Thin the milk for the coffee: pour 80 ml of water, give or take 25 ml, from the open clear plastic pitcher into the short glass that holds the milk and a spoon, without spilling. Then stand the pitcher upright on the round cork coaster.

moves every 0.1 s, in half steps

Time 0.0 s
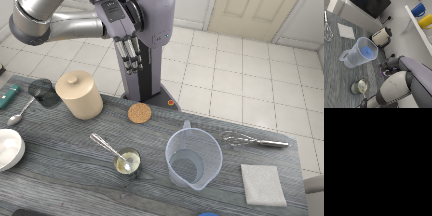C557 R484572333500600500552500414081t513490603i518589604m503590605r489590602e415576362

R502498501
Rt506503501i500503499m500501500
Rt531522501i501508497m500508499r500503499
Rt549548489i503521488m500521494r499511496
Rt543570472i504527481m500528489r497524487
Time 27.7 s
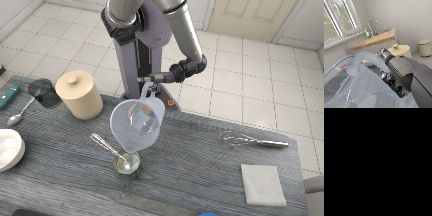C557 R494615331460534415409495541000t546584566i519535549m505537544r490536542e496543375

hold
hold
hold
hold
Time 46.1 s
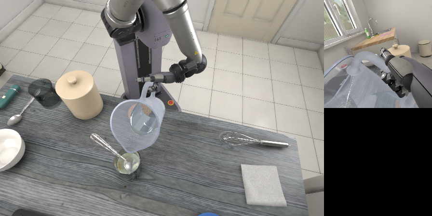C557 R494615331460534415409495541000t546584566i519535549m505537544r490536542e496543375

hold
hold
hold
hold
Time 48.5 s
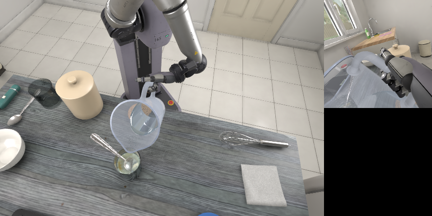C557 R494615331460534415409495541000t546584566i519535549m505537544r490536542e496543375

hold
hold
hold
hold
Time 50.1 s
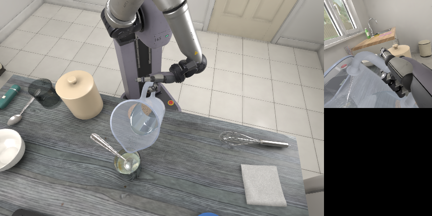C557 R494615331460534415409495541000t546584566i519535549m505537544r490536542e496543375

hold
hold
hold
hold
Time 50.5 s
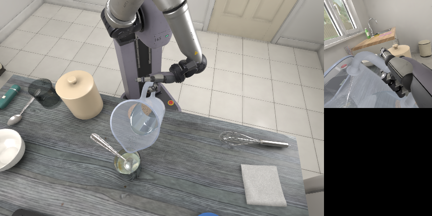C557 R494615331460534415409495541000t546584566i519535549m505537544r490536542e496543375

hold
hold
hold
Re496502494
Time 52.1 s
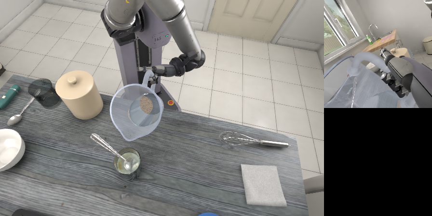C557 R494610339459516410409497541000t546584566i519535549m505537544r490536542e495545370

R490498564464500513500
R486504565464500513500
R483512566464500513500r500502497e562534523
R482520564464500511500e559546508
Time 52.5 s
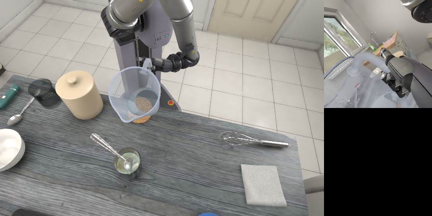C557 R492610350459494409409499541000t546584566i519535550m505537544r490536542e505548375

R482530559464500511500e556560490
R482536551467500510500e553570482
R484538539470500509500e545576475
R490538530474500508500e536574470
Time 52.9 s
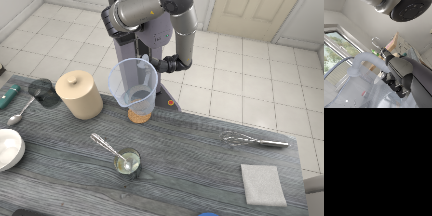C557 R489616359461475411408501540000t546584566i519535550m505537544r490536541e514559373

R493534519479500505500e527564476
R496528511483500505500
R498518506
hold
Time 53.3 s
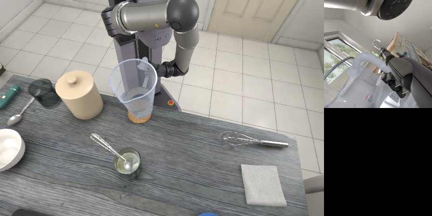C557 R488621361462465414408502540000t546584566i519535550m505537544r490535541e518568370

hold
hold
hold
hold
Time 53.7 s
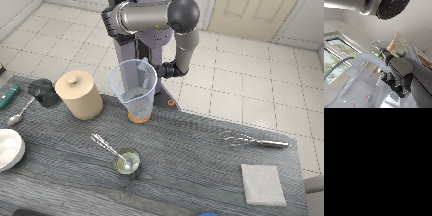C557 R488622361462465414408502540000t546584566i519535550m505537544r490535541e519569370

hold
hold
hold
hold
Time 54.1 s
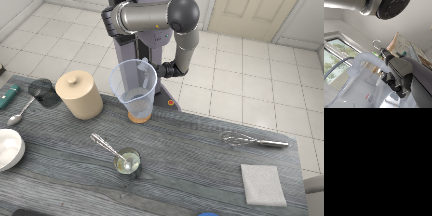C557 R488622361462465414408502540000t546584566i519535550m505537544r490535541e519569370

hold
hold
hold
hold
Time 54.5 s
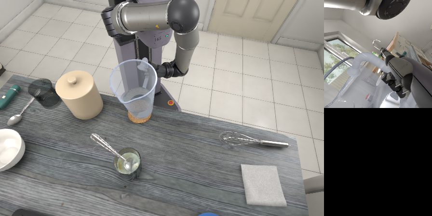C557 R488622361462466414408502540000t546584566i519535550m505537544r490535541e519569370

hold
hold
hold
hold
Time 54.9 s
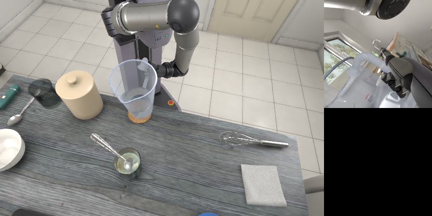C557 R488622361462466414408502540000t546584566i519535550m505537544r490535541e519569370

hold
hold
hold
hold
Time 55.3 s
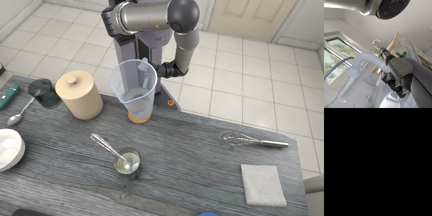C557 R488622361462466414408502540000t546584566i519535550m505537544r490535541e519569370

hold
hold
hold
hold
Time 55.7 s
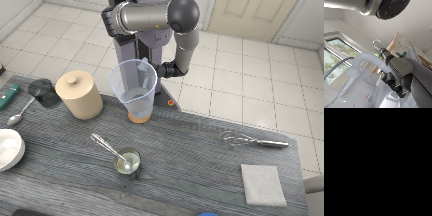C557 R488622361462466414408502540000t546584566i519535550m505537544r490535541e519569370

hold
hold
hold
hold
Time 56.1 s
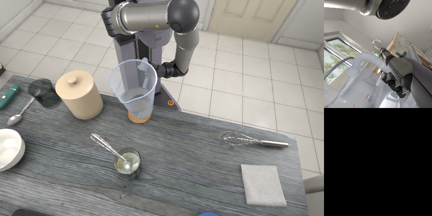C557 R488622361462466414408502540000t546584566i519535550m505537544r490535541e519569370

hold
hold
hold
hold
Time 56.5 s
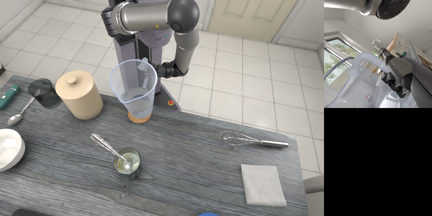C557 R488622361462466414408502540000t546584566i519535550m505537544r490535541e519569370

hold
hold
hold
hold
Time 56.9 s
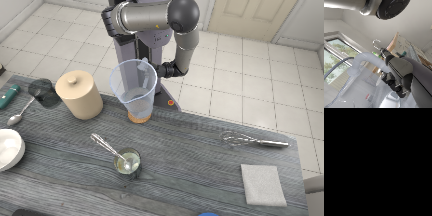C557 R488622361462466414408502540000t546584566i519535550m505537544r490535541e519569370

hold
hold
hold
hold
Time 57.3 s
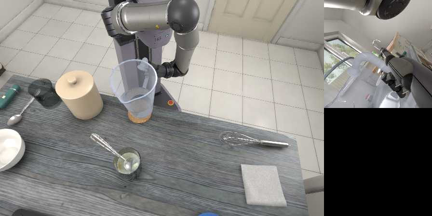C557 R488622361462466414408502540000t546584566i519535550m505537544r490535541e519569370

hold
hold
hold
hold
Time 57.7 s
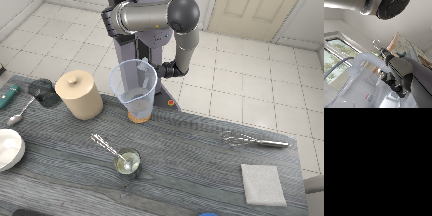C557 R488622361462466414408502540000t546584566i519535550m505537544r490535541e519569370

hold
hold
hold
hold
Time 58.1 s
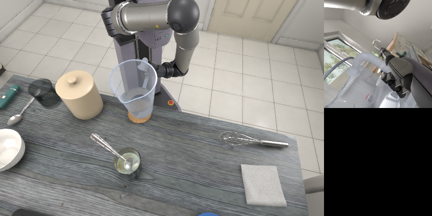C557 R488622361462466414408502540000t546584566i519535550m505537544r490535541e519569370

hold
hold
hold
hold
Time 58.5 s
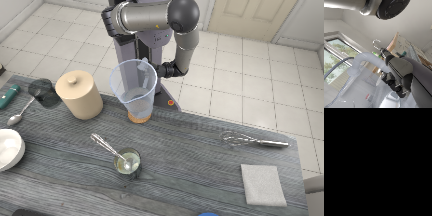C557 R488622361462466414408502540000t546584566i519535550m505537544r490535541e519569370

hold
hold
hold
R496500499495500502500
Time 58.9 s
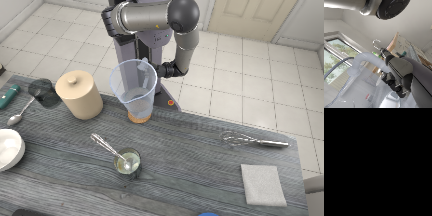C557 R488622361462466414408502540000t546584566i519535550m505537544r490535541e519569370

R493506495
R494516494e504526489
R495524496e502536482
R499528502e503542480
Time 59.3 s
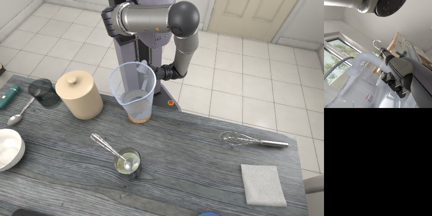C557 R487624360462464415408501540000t546584566i519535550m505537544r490535541e519572368

R501526509497500503500e504542482
R503522516
R504520518
R503518516i500502498
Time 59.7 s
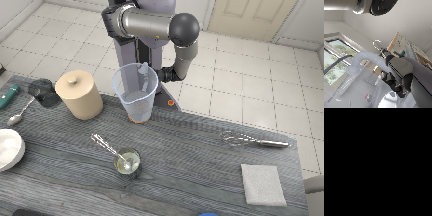C557 R488629362463463415408500540000t546584566i519535549m505536544r490535541e520578366

R504516512t501499500
Rt503499500
R501504504t505497501
Rt507496502
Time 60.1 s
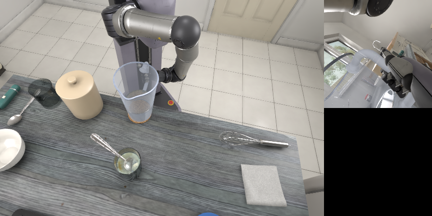C557 R488631363463462415408501540000t547584565i519536548m505536544r490535541e521581367

Rt507496502
hold
hold
hold
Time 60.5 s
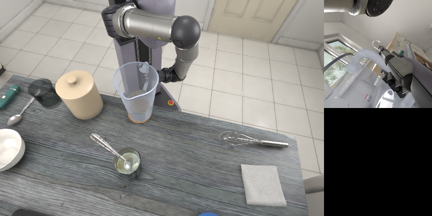C557 R488631364463462415408501540000t552582566i519536548m505536544r490535541e521581367

hold
hold
hold
hold
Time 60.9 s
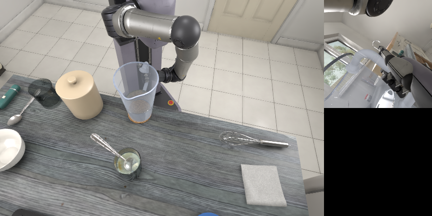C557 R488631364463462415408501540000t552582566i519536548m505536544r490535541e521581367

hold
hold
hold
hold
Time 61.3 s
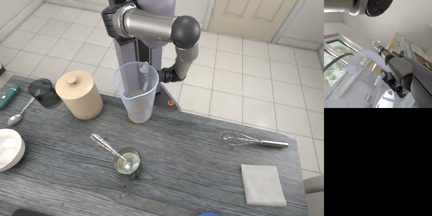C557 R488631364463462415408501540000t552582566i519536548m505536544r490535541e521581367

hold
hold
hold
hold
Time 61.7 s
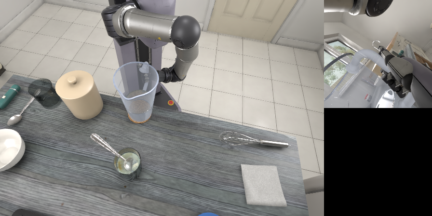C557 R488631364463462415408501540000t552582566i519536548m505536544r490535541e521581367

hold
hold
hold
hold
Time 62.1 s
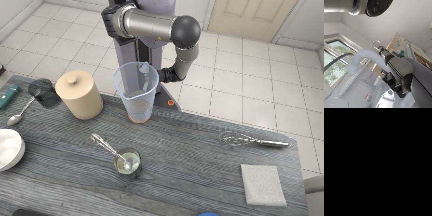C557 R488631364463462415408501540000t552582566i519536548m505536544r490535541e521581367

hold
hold
hold
hold
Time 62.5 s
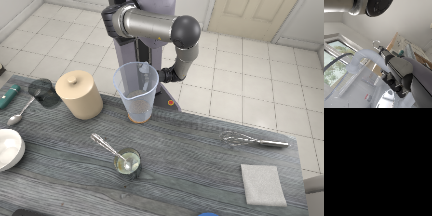C557 R488631364463462415408501540000t552582566i519536548m505536544r490535541e521581367

hold
hold
hold
hold
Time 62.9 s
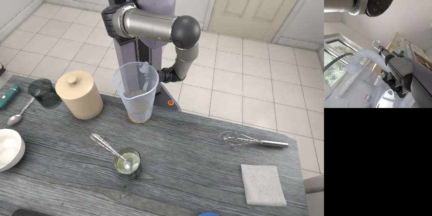C557 R488631364463462415408501540000t552582566i519536548m505536544r490535541e521581367

hold
hold
hold
hold
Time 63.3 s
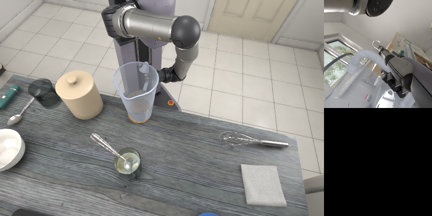C557 R488631364463462415408501540000t552582566i519536548m505536544r490535541e521581367

hold
hold
hold
hold
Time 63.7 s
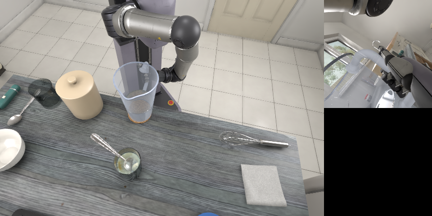C557 R488631364463462415408501540000t552582566i519536548m505536544r490535541e521581367

hold
hold
hold
hold
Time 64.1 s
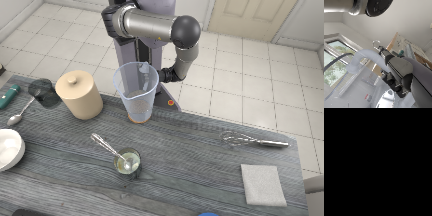C557 R488631364463462415408501540000t552582566i519536548m505536544r490535541e521581367

hold
R501504503i500501497m499502498r499501498
Ri499500507m499499508r500498508
Ri499509527m499504530r500503528
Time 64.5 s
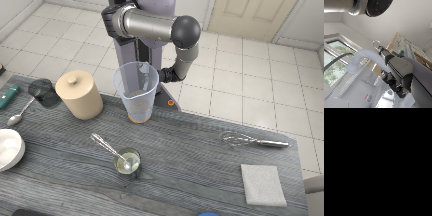C557 R488631364463462415408501540000t552582566i519535549m505535544r490534542e522581367

Ri500528538m500527547r500524544
Ri501531531m500536541r499533539
Rm500529521r499529521
Ri501512504m500513506
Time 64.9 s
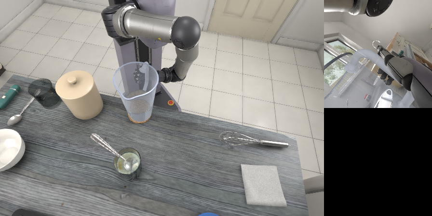C557 R488631364463463415408501540000t554580567i519562587m504564592r489561588e522581367

Ri500505501m500506501r500505501
Rr500502500
R499500508
R498500518500502500500
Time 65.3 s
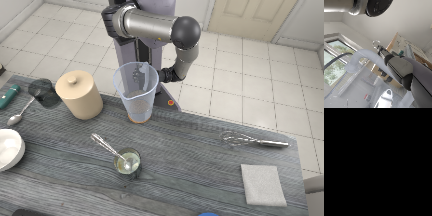C557 R488631364463463415408501540000t554580567i519567588m504570593r489566589e522581367

R497500533m500501500e501510496
R494498547501506498500e499516491
R484496558509510499500e496514488
R474496563520514498500
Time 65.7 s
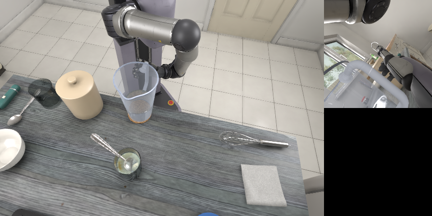C557 R487631371460464416410500543000t554580567i519567588m504571593r489566589e522583366

R467496558524518498500
R463496551527522497500
R469496536520520496500
R475498523515516499500
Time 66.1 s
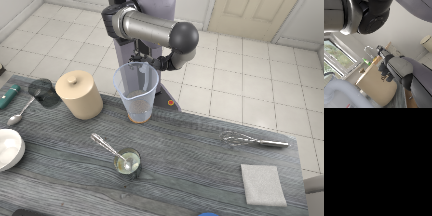C557 R482631379452476416414496551000t554580567i519567588m504571593r489566589e520584364

R485498512
hold
hold
hold
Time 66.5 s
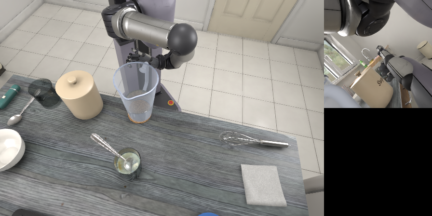C557 R479631381447480417417493555000t554580567i519567588m504571593r489566589e519584363

hold
hold
R501500498
R499502497
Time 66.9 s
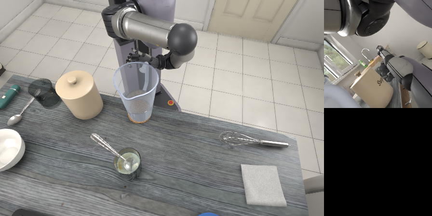C557 R479631381447480418417493555000t554580567i519567588m504571593r489566589e519584363

hold
R500500500
hold
hold
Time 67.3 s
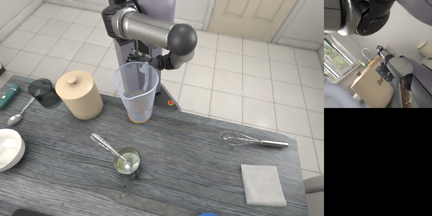C557 R479631381447480418417493555000t554580567i519567588m504571593r489566589e519584363

hold
hold
hold
hold
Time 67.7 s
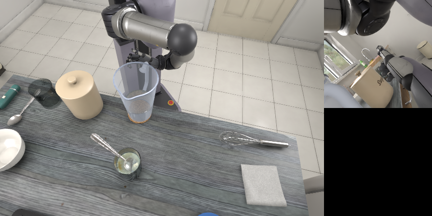C557 R479631381447480418417493555000t554580567i519567588m504571593r489566589e519584363

hold
hold
hold
hold
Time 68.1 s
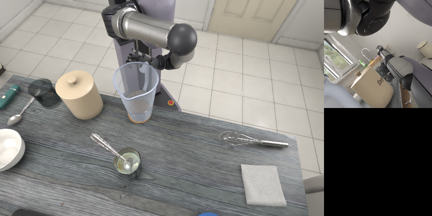C557 R479631381447480418417493555000t554580567i519567588m504571593r489566589e519584363

hold
hold
hold
hold
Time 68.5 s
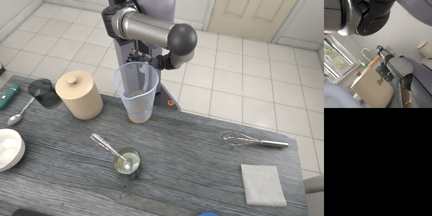C557 R479631381447480418417493555000t554580567i519567588m504571593r489566589e519584363

hold
hold
hold
hold
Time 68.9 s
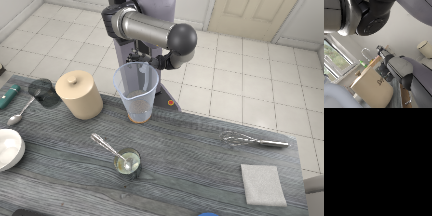C557 R479631381447480418417493555000t554580567i519567588m504571593r489566589e519584363

hold
hold
hold
hold
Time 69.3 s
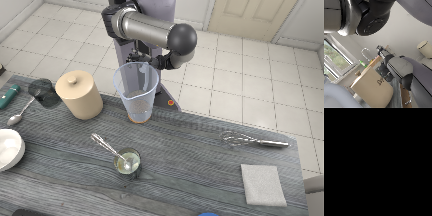C557 R479631381447480418417493555000t554580567i519567588m504571593r489566589e519584363

hold
hold
hold
hold
